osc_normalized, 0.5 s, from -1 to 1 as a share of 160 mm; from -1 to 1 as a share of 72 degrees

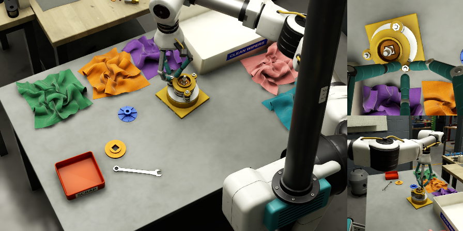R 671 -78 97, -7 -7 -99, 44 89 -10, 15, tips 0 -14 199, 12 7 199, -12 7 200. Base. Camera -283 482 1468, 49 -30 -82, -45 -89 6

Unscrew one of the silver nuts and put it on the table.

[0.001, 0.005, 0.000, 0.005, 0.000, -0.007, 0.83, 0.000, 0.000, 0.000, 0.000, 0.000, 0.000, 0.000, 0.000, 0.000, 0.000, 0.000, 0.000]
